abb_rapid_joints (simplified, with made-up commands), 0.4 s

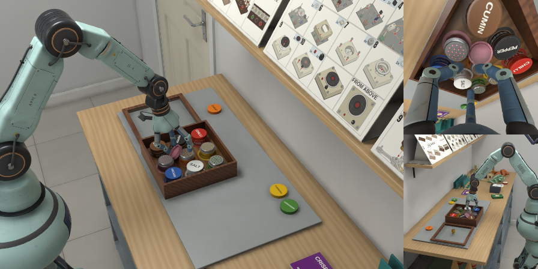R joints -8 27 111 -12 29 7, 496 47 970, 17 -7 -98, 97 21 15, 52, tips 0 -24 147, 15 9 147, -51 29 147. Torso joints 318. Base. Camera 123 -1206 2052, 28 73 -62, 92 -39 -5
MoveAbsJ [-8.1,26.8,111.2,-12.5,29.4,6.6], v10, fine, tool0;
g_MoveTo 51.5;
Set_thumb [0.0,-24.5,146.8];
Set_index [15.4,8.8,146.5];
Set_middle [-51.2,29.4,146.9];
Set_torso [317.7];
Set_base [0.0,0.0,0.0];

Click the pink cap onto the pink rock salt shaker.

MoveAbsJ [-5.4,31.1,102.1,0.6,40.1,8.0], v150, fine, tool0;
g_MoveTo 51.6;
Set_thumb [0.0,-25.2,146.7];
Set_index [15.1,8.7,146.4];
Set_middle [-50.9,29.6,146.9];
Set_base [0.0,0.1,0.0];
